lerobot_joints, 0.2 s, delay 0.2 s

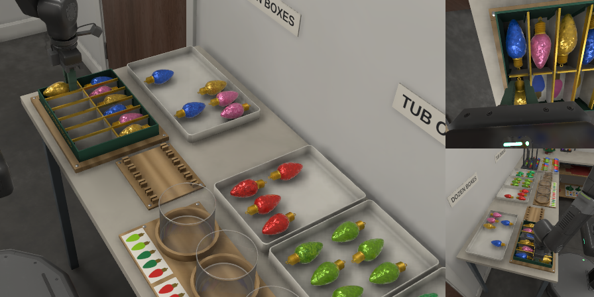R joints -39 51 104 0 25 39, 421 205 811, 0 0 -100, 0 -100 0, 19. Torso joints 490. Base. Camera 54 -1092 1722, 42 62 -66, 85 -53 4
{"j1.pos": -38.6, "j2.pos": 50.6, "j3.pos": 104.2, "j4.pos": -0.1, "j5.pos": 25.2, "j6.pos": 38.9, "grip.pos": 18, "t1.pos": 490.2, "forward.pos": 0.0, "left.pos": 0.0, "turn_left.pos": 0.0}

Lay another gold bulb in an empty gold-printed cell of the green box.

{"j1.pos": -38.6, "j2.pos": 53.4, "j3.pos": 103.8, "j4.pos": -0.2, "j5.pos": 22.9, "j6.pos": 38.4, "grip.pos": 20, "t1.pos": 490.3, "forward.pos": 0.0, "left.pos": -0.1, "turn_left.pos": 0.0}
